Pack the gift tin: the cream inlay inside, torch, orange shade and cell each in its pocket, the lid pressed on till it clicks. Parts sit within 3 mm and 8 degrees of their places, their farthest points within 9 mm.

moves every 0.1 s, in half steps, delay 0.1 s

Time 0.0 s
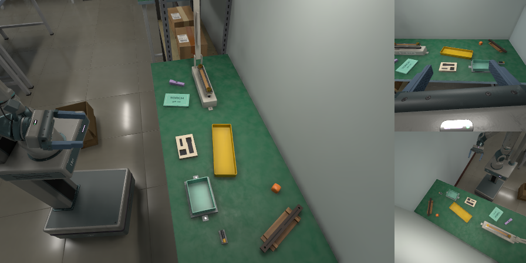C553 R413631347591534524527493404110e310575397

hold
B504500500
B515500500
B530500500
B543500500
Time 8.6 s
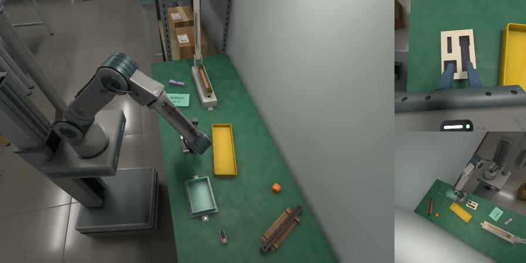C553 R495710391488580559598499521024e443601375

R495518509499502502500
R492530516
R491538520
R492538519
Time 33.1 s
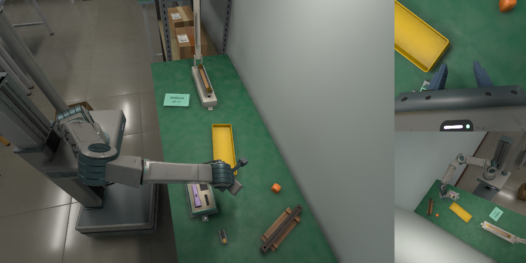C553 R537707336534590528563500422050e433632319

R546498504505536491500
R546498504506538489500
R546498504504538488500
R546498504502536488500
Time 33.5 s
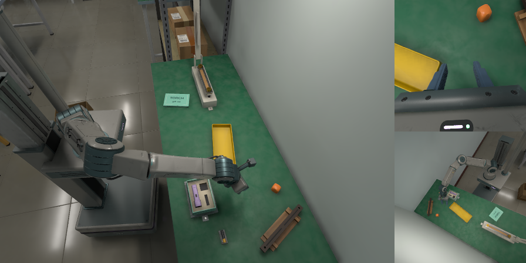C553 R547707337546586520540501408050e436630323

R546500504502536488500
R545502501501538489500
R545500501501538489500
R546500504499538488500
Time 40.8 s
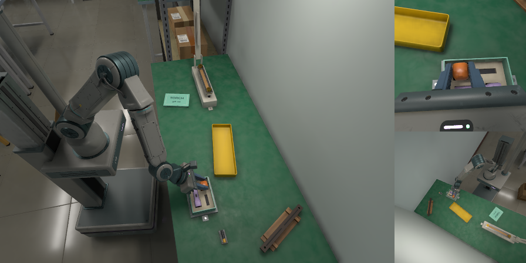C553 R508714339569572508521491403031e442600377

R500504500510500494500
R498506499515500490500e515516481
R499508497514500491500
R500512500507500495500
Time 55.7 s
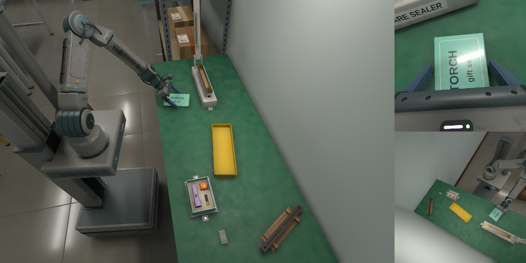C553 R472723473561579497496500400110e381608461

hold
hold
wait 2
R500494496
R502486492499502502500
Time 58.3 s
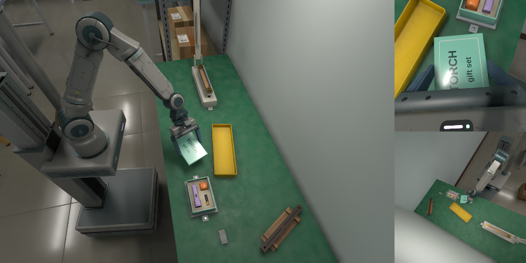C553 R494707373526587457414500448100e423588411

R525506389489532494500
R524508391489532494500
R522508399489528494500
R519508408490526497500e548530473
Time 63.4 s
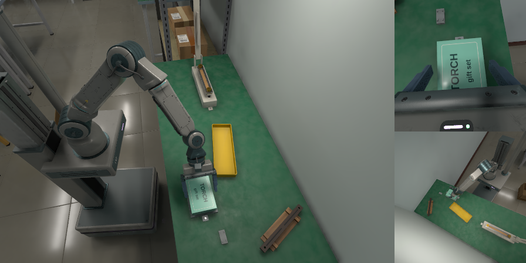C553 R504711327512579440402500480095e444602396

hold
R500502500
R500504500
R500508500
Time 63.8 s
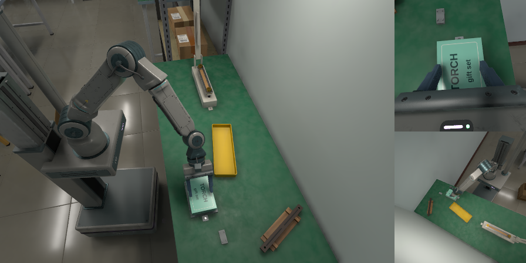C553 R504712327512579440402500480074e444602396

R500516500
R500522500
R500526500
R500536500
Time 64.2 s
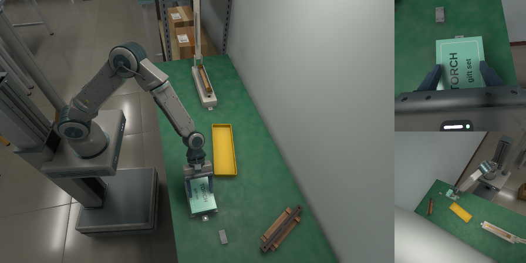C553 R504713327513579440402500480074e446604397

R500542500
R500546500
hold
R505504498500500500500
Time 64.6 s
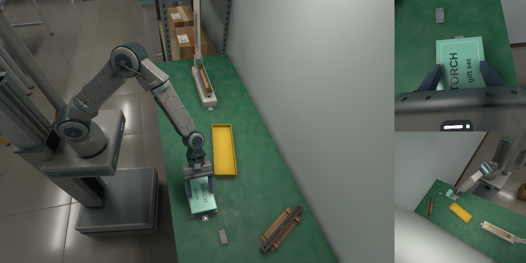C553 R504713327513578438402500480074e447605398

hold
hold
R499506497
hold
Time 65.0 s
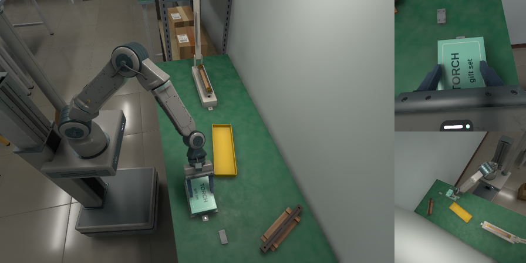C553 R504713327513577438402500479074e446605399

R499506497
R499502497
R498496499
R495480504
R492464514500500500536
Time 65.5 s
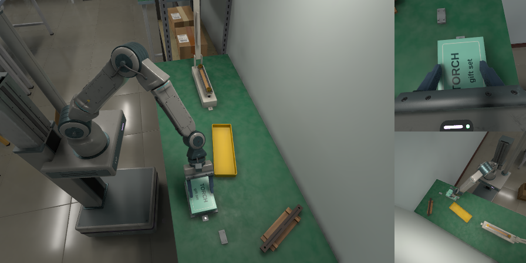C553 R504713327513578438402500480074e446604398

R490448527
R489438537
R490438540
R489446537
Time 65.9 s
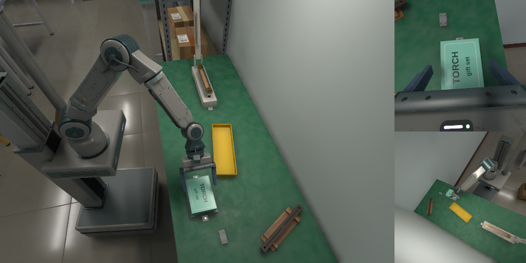C553 R502701333513578438402500479110e436595400

R494462528
R496474520
R497488510
hold
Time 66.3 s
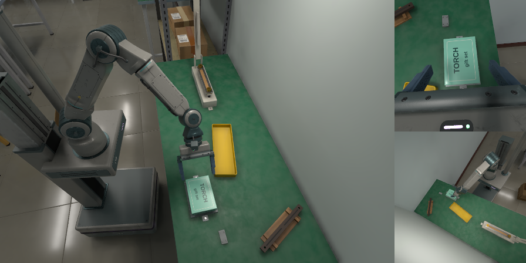C553 R501694338513578438402500479110e431591400

R500500500
hold
hold
hold
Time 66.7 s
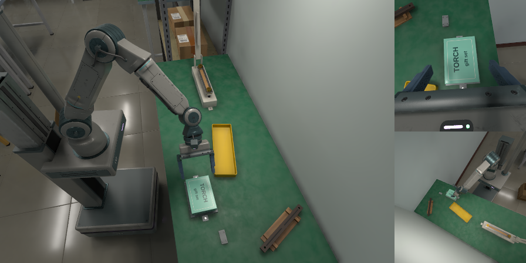C553 R501694339513578438402500480110e430591400

hold
hold
hold
hold
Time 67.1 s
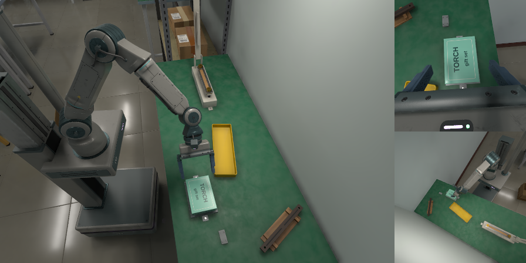C553 R501694339513578438402500480110e430591400

done
